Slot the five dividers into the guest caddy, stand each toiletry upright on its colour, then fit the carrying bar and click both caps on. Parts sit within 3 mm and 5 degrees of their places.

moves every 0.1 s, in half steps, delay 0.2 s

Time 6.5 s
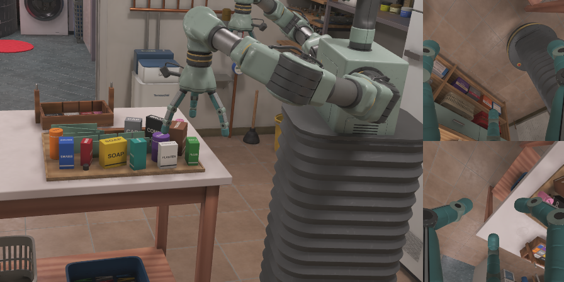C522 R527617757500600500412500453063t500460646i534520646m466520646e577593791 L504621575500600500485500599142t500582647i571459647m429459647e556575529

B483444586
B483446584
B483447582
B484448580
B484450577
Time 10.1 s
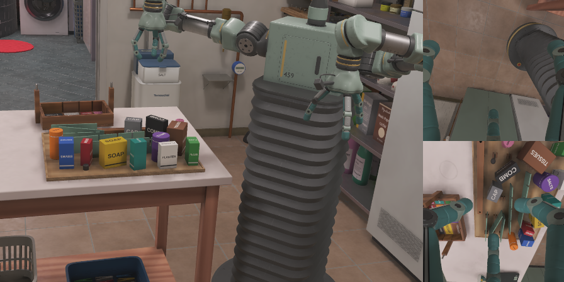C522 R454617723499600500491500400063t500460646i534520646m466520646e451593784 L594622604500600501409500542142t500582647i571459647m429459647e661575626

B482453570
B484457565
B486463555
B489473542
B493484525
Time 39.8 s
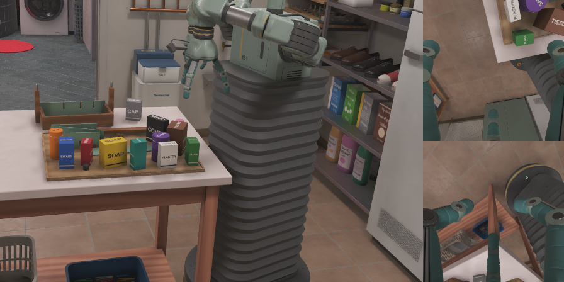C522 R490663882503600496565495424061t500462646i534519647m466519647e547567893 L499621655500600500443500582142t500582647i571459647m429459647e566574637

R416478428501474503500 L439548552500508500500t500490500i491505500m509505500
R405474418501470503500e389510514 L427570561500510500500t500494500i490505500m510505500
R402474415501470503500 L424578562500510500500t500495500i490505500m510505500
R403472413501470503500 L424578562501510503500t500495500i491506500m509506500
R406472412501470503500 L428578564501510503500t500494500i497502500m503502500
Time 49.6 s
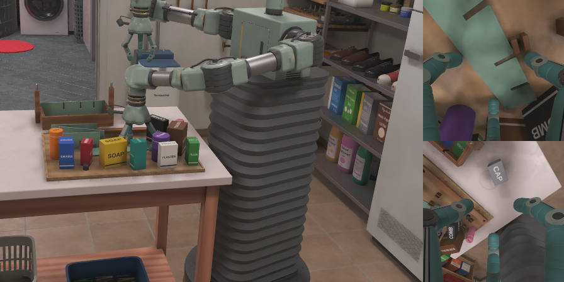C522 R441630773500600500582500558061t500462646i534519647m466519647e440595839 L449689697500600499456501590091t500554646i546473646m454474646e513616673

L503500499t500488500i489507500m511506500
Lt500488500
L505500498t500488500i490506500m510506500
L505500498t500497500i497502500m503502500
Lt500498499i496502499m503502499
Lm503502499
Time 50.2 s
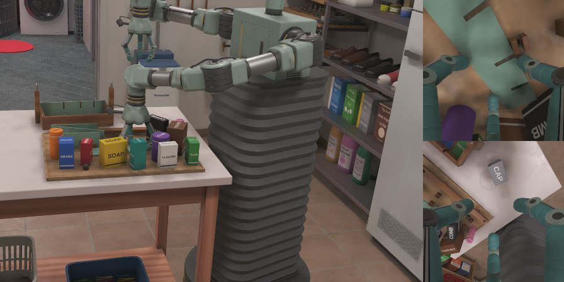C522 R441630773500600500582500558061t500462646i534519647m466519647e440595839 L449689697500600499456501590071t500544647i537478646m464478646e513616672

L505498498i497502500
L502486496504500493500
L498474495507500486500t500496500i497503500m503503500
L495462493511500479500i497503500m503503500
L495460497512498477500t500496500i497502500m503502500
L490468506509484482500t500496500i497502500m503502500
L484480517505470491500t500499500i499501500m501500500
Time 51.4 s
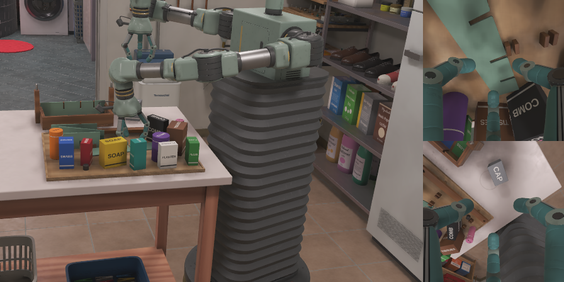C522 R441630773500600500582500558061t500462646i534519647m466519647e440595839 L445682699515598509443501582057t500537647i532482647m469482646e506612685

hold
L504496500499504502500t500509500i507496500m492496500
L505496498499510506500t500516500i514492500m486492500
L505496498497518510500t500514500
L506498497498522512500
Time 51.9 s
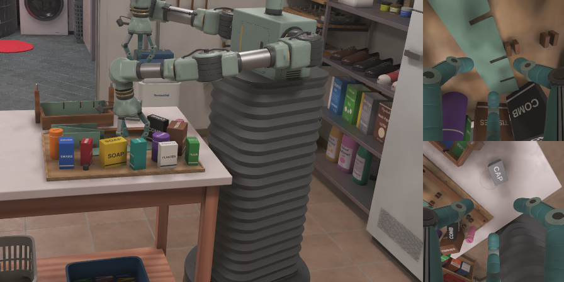C522 R441630773500600500582500558061t500462646i534519647m466519647e440595839 L445682699515599509444501583069t500543647i536479647m464479647e506611684

L505498498498526512500
L505498496496526512500
L504498497496526512500
L505498496496526512500
L505498496496526512500
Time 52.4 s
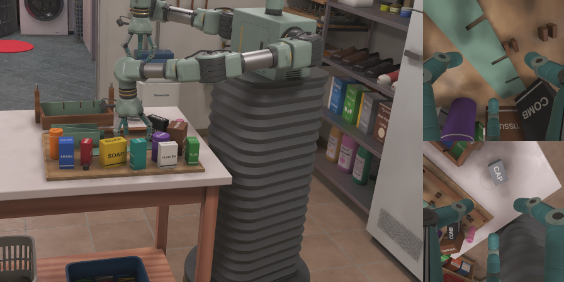C522 R441630773500600500582500558061t500462646i534519647m466519647e440595839 L445682698507600505460498592091t500554647i546473647m454474647e509611678

L505496496494526511500
L505498496494526511500
L504498497493526512500
L504498497493526512500
L504496497492526511500
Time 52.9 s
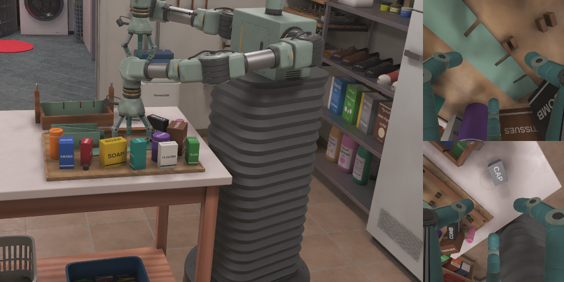C522 R441630773500600500582500558061t500462646i534519647m466519647e440595839 L445683697499600500480500598091t500554647i546473647m454473647e512610674

L505498498493526510500
L505498496493526510500
L505504496494524508500
L504510497495518506500
L504520500
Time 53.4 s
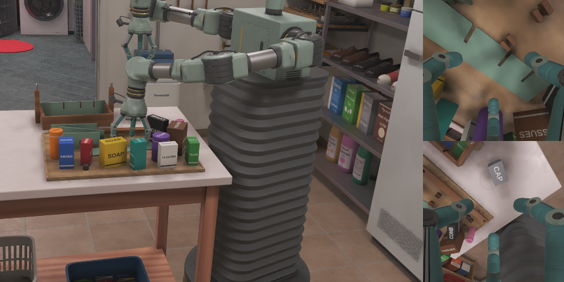C522 R441630773500600500582500558061t500462646i534519647m466519647e440595839 L445683696491599496500504600091t500554647i546473647m454473647e514609670

L504524500499504502500
L504522500
L503518499
hold
L503504499
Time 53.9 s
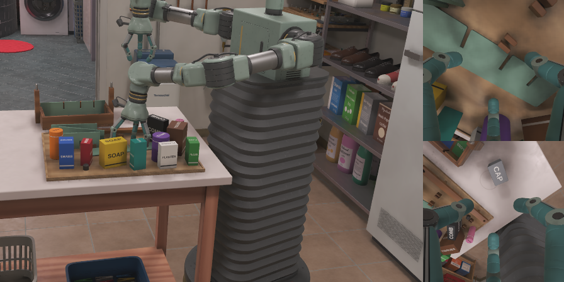C522 R441630773500600500582500558061t500462646i534519647m466519647e440595839 L445687696488599494506506600091t500554647i546473647m454473647e514612670

hold
Lm499499500
L504502500
Lt500499500i499500500m501500500
Lt500495500i496503500m505502500
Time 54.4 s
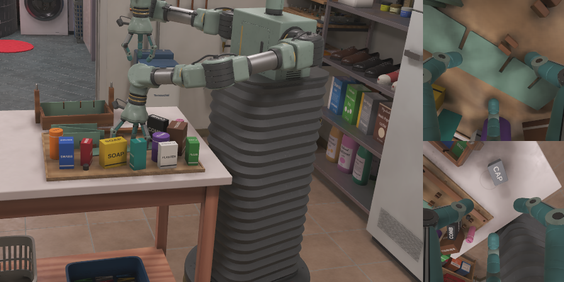C522 R441630773500600500582500558061t500462646i534519647m466519647e440595839 L445688696489599494506507600091t500554647i546473647m454473646e514613671

Lm505503500
Lt500495500i496503500
Lt500495500i495502500m505503501
hold
Lt500499500i498501500m502501501
Lt500495499i493504499m509505499
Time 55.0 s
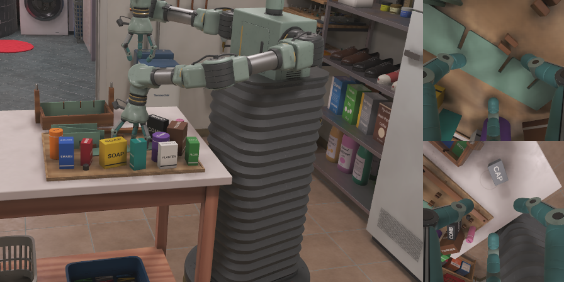C522 R441630773500600500582500558061t500462646i534519647m466519647e440595839 L445688696489599494506507600080t500547647i541477647m456475646e514613671

Lt500490498i488507498m514509498
Lt500488498i485509497m517510497
Lt500504501i505497501m498499501
Lt500508502m492496502
Lt500509501m490495502
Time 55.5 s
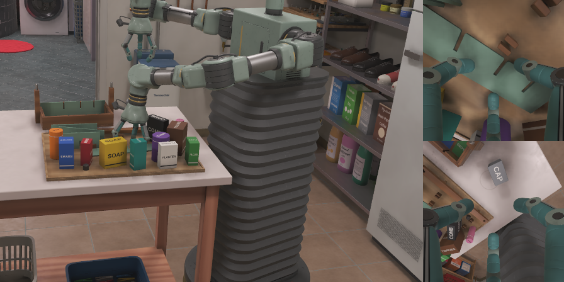C522 R441631773500600500582500558061t500462646i534519647m466519647e440595839 L445689696489599494506507600054t500537645i527484644m469481645e514613670

Lt500507501m491496502
hold
Lt500499500m493497501
Lt500499500i499501500m496499501
L505498498t500495499i496503500m502502500
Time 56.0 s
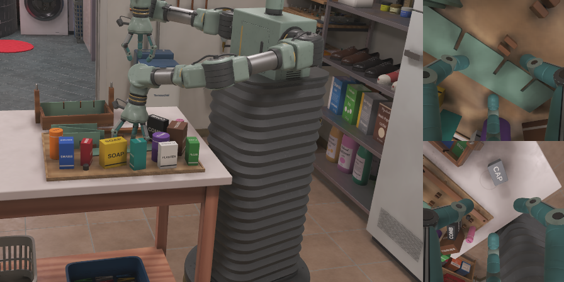C522 R441630773500600500582500558061t500462646i534519647m466519647e440595839 L445688696488599494506507600075t500548647i539478647m462478647e514613670

L505494498t500495500m504502500
L501492498500504500500t500495500
L495494497502508501500t500499500i498501500
L494496499502510501500t500495499i493504499m507504499
Lt500499500i499500500m501501500
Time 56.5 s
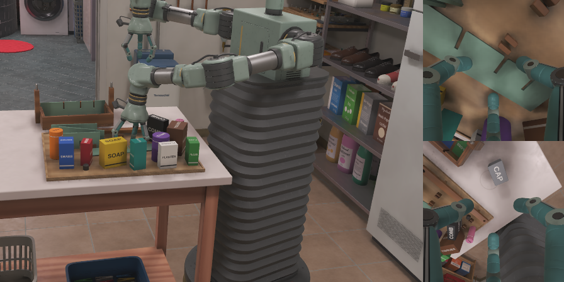C522 R441630773500600500582500558061t500462646i534519647m466519647e440595839 L444688696489599495508506599066t500542647i535480647m465479647e514612671

L500500500t500499500i501499500m499500500
L503502499
L503504499
L504504500
L503504499
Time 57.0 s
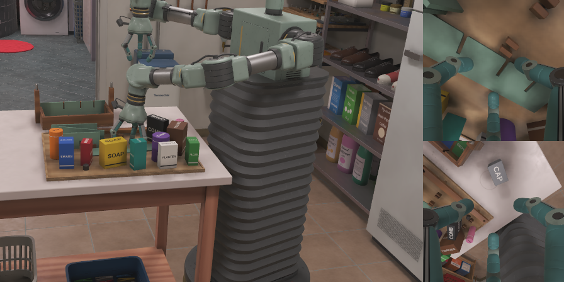C522 R441630773500600500582500558061t500462646i534519647m466519647e440595839 L443688696488599496511506599063t500540646i534481646m466481646e514613671

L503504499
hold
Lm499499501
hold
hold
L504500500
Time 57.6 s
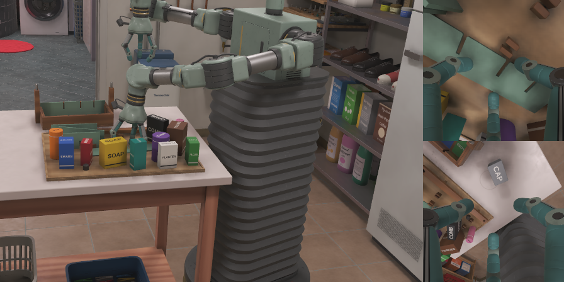C522 R441630773500600500582500558061t500462646i534519647m466519647e440595839 L443689696489599495511506599063t500540646i534481646m466481646e513613671

L504496500
L504492500m498499501
L503486499
L503480499
L503474499m501500500
L504470500
L504468500
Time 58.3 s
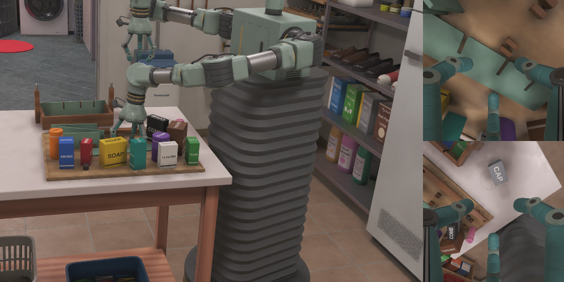C522 R441630773500600500582500558061t500462646i534519647m466519647e440595839 L443687696488599495511506599064t500540646i534481646m465480647e514611671

L504476500
hold
hold
hold
hold
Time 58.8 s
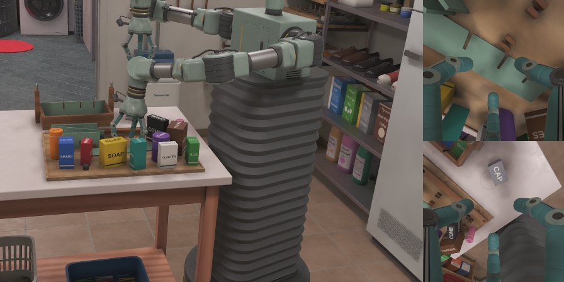C522 R441630773500600500582500558061t500462646i534519647m466519647e440595839 L443682696488599496511506599063t500540646i534481646m466480647e514608670

Lt500506502i506497502m495498501
Lt500516503i515491503m483491503
Lt500532502i527484502m475486502
Lt500531499i527484499m470483498
Lt500523497
Li512493497m488493497
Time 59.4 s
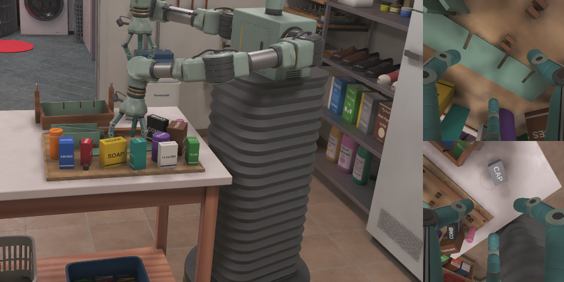C522 R441630773500600500582500558061t500462646i534519647m466519647e440595839 L443682696488599496511506599122t500570649i559466650m441466650e514608670

hold
Lt500503499
Lt500503499
Lt500492500i495503500m505503500
Lt500487500i490506500m510506500
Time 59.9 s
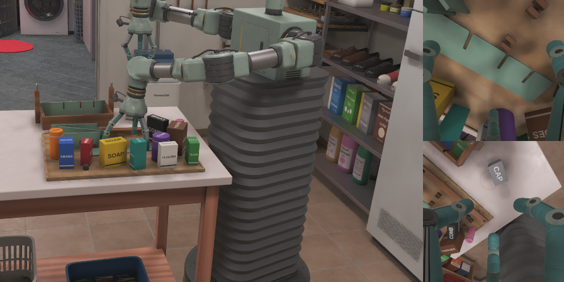C522 R441630773500600500582500558061t500462646i534519647m466519647e440595839 L443682696488599496511506599142t500583646i571459647m429459647e514608670

Lt500488500i491506500m510505500
Lt500492499i491505499m509505499
Lt500494500i491505500m509505500
Lt500495500i491505500m509506500
Lt500495500i490506500m510506500
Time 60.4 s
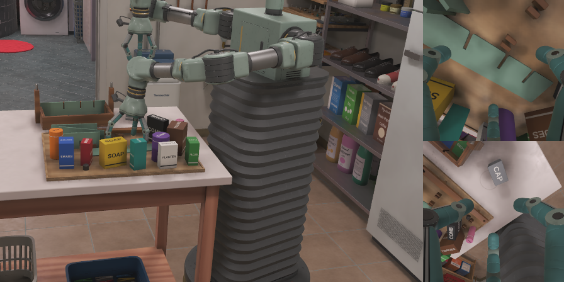C522 R441630773500600500582500558061t500462646i534519647m466519647e440595839 L443682696488599496511506599115t500566647i556468647m444467647e514608670

Lt500494500i491505500m510506500
Lt500493500i490505500m510505500
Lt500492500i496502500m504502500
Lt500491500i496502500m504502500
Lt500491500i497502500m503502500
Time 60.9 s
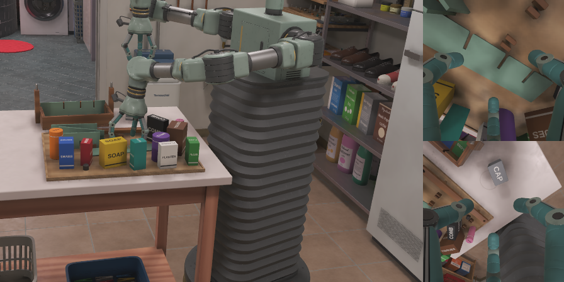C522 R441630773500600500582500558061t500462646i534519647m466519647e440595839 L443682696488599496511506599088t500556647i543475647m457475647e514608670

Lt500502500
Lt500498500i491505499m508505499
Lt500499500i500501500m501500500
Lt500493499i496503499m505503499
Lt500497500i503498500m497498500
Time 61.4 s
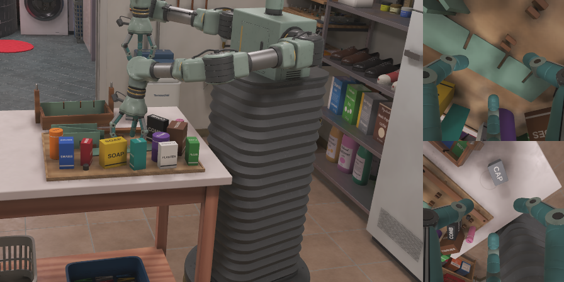C522 R441630773500600500582500558061t500462646i534519647m466519647e440595839 L443682696488599496511506599074t500549647i537479647m463479646e514608670

Lt500498500
hold
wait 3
L503504499t500495497i496503497m504503497
L503514499
L504522500t500497499i498501500m502501500
